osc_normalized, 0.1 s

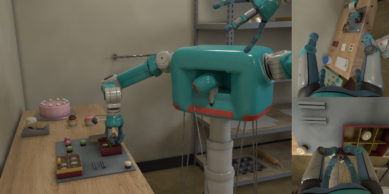R 371 -339 81, 0 0 -100, -98 -19 0, 24, tips 0 -18 123, 19 0 123, 0 20 123, -19 0 123. L 496 255 579, 21 -79 -58, -97 -26 1, 126, tips 0 73 123, 73 0 123, 0 -73 123, -73 0 123. Base. Camera 1335 607 601, -76 -60 -23, -61 79 -3

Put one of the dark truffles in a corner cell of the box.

[-0.031, -0.035, -0.017, 0.000, -0.002, -0.010, 0.85, 0.000, 0.000, 0.000, 0.000, 0.000, 0.000, 0.000, 0.000, 0.000, 0.000, 0.000, 0.000, 0.000, 0.000, 0.000, 0.000, 0.000, 0.000, -1.00, 0.000, 0.000, 0.000, 0.000, 0.000, 0.000, 0.000, 0.000, 0.000, 0.000, 0.000, 0.000, 0.000, 0.000, 0.000]
